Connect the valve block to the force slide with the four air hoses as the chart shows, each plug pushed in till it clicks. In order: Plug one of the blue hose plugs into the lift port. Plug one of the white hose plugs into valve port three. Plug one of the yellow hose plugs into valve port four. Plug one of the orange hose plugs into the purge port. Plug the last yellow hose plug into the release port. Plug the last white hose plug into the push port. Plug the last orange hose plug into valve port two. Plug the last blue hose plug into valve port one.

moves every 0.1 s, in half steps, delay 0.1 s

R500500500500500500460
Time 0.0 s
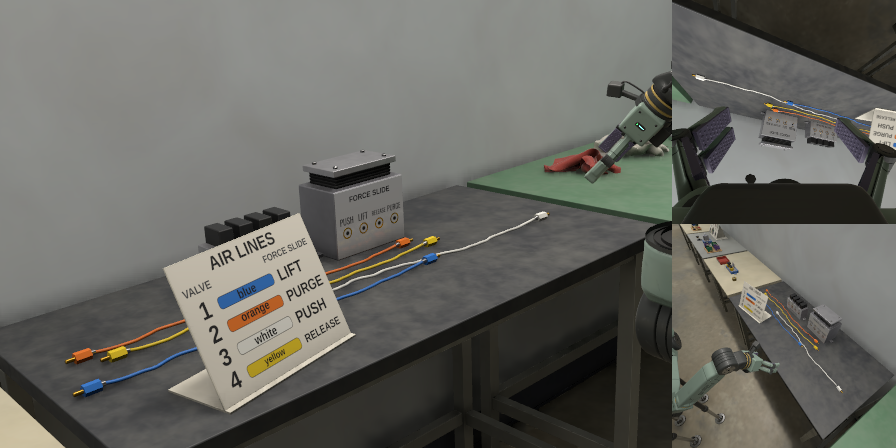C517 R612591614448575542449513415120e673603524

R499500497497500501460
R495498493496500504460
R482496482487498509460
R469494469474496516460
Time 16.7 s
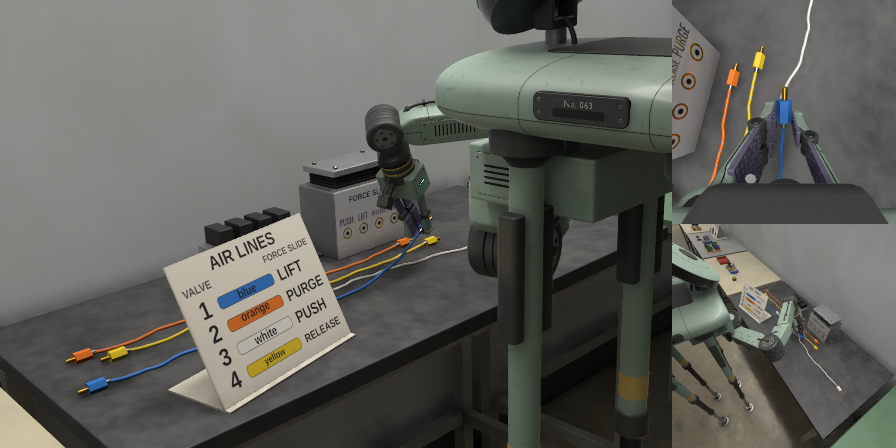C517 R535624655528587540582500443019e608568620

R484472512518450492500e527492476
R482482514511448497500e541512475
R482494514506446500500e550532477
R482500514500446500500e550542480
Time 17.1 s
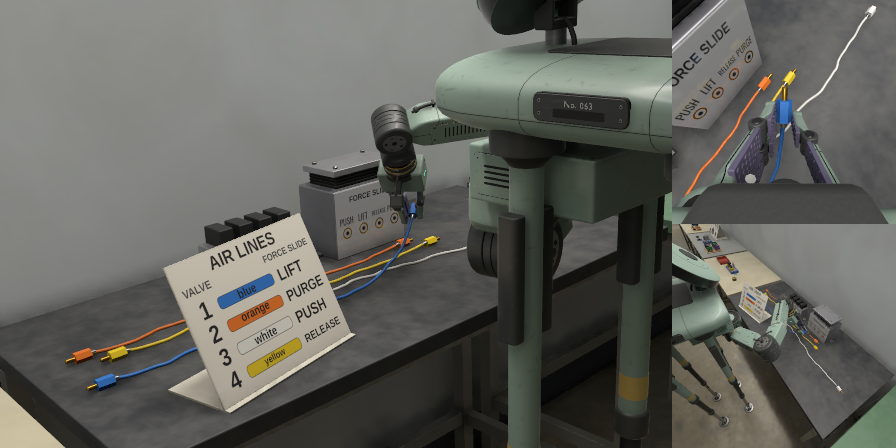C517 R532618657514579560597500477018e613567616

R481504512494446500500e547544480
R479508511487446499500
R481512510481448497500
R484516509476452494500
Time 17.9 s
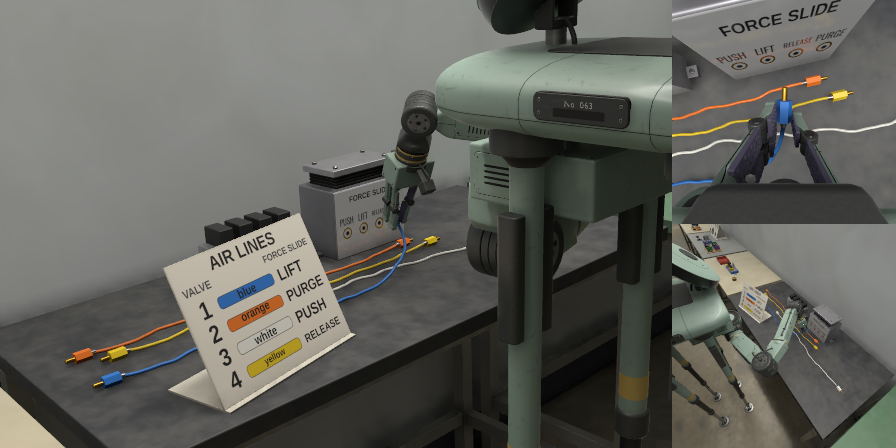C517 R524623662480593531585501553018e620584618

R484524515482478484500
R483522517487486488500
R485518516491494492500
R491514510494498495500
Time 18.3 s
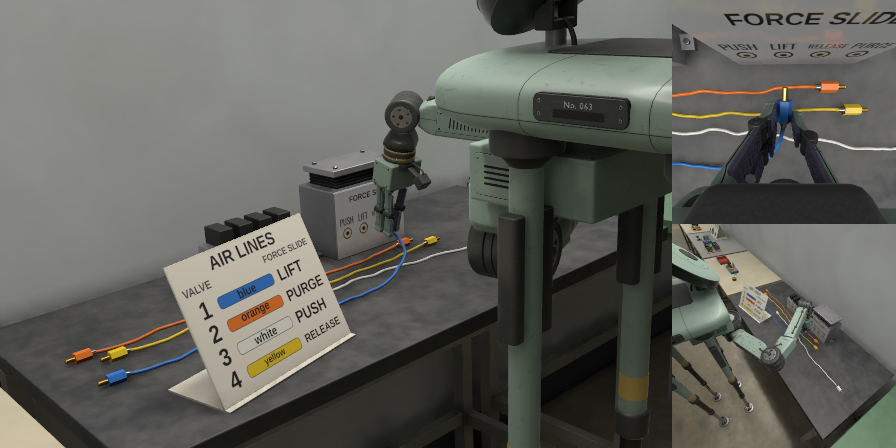C517 R520628666486598516576500565018e611584624

R495508506
hold
hold
hold
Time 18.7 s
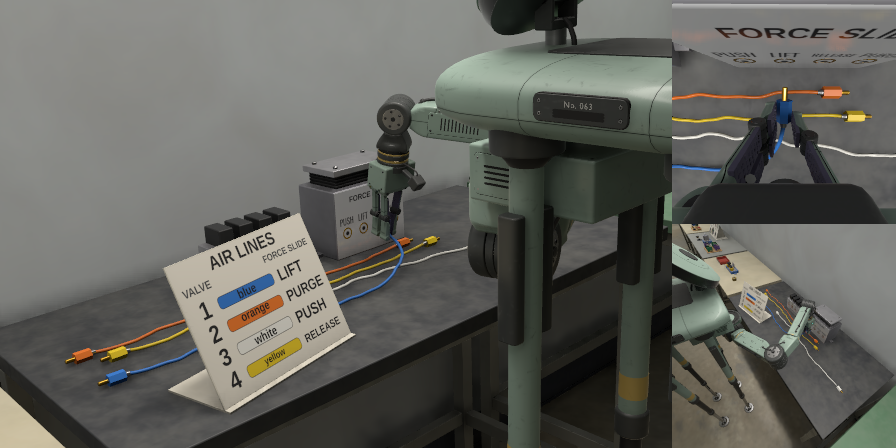C517 R519630667488598514576500565018e610584625

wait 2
R497500503499500499500
R495500506497498497500
R488502513496498496500
R486502519494498495500
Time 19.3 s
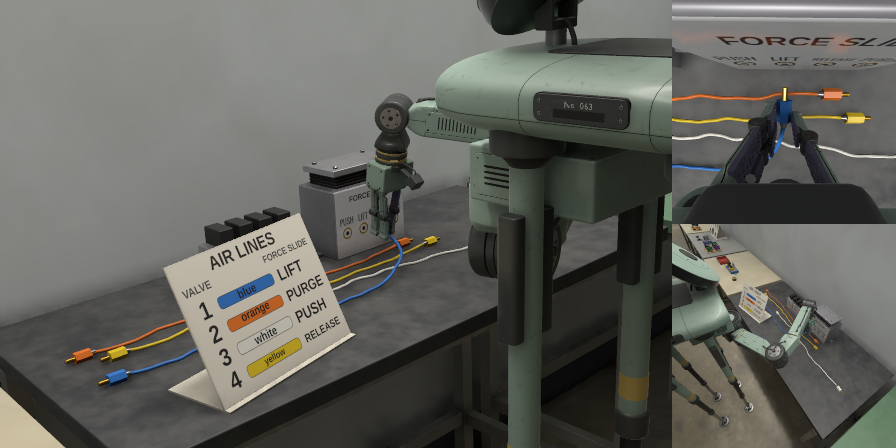C517 R518630668489599512576500565018e607584626

R484502521496498496500
R484502518498498496500
R485500516e478492510
R487500518e483492507
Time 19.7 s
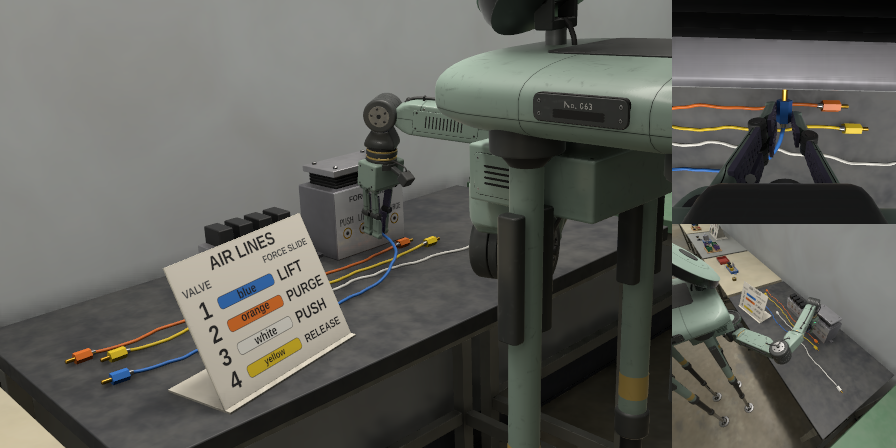C517 R515630672492599510575500566018e602584629

R487500518
R485500516
R484500518503500503500
R486500519
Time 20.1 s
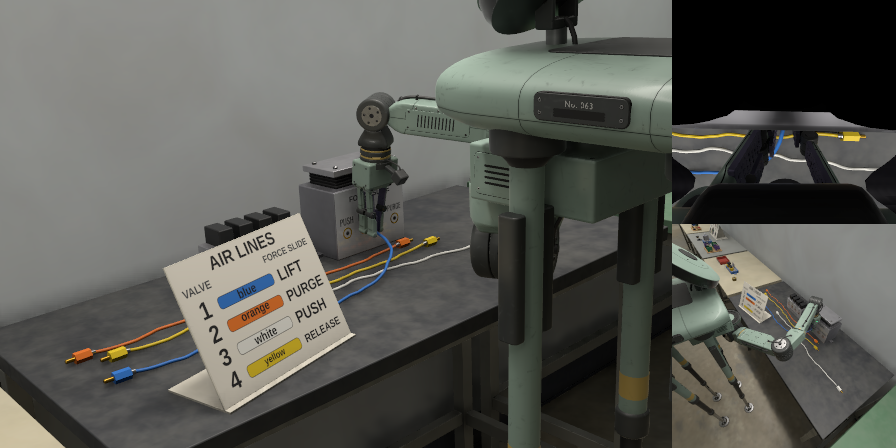C517 R513630674493599509575500566018e598583631

R484498521
hold
R490498515
R489498512
